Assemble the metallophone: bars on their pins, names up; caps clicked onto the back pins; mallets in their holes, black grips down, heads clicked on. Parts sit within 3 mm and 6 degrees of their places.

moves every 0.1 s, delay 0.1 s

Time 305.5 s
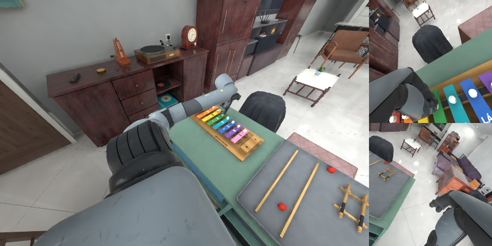C546 R619553154501600500589499546096t517487622i529606623m506607625r482607621e541569115 L561627399487598483436478426000t516459623i524451624m506453622r487459562e474593346 E562546

L498526499496500504500t504478491i499512495m500508497
L497526498t504476490i499512495
Lt504475489i499512495m500507496
Lt504474488
Lt504473488i499513494m500508496
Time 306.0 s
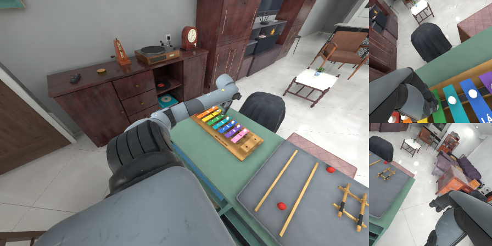C546 R619553154501600501589499546096t517487622i529606623m506607625r482607621e541569116 L561628400485597481437476426000t516460623i524452624m506456622r487458560e477593347 E562546

L496524498t505472487m500508495
L496519498498500501500t505471486i499514493m500509495r500500499
L497512498500500500500t505470486i499515493
L497501499501500499500t505470485i499516492m500510494
L499491498502500498500t505470485i499517492
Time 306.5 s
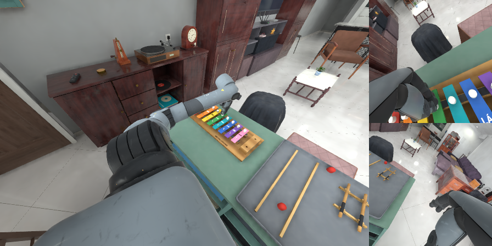C546 R619553154501600500589499546096t517487622i529606623m506607625r482607621e541569115 L561627399486597482436477426000t516458623i524450625m506456622r487458559e475593346 E562546

L506488490500500499500t505470484i498519491m500512492e499496502
L513489481498500502500t502488495i499507496m500501498
L514498480497500503500t502487495
L512505484497500503500t503481492i499511495m500505496r500500501
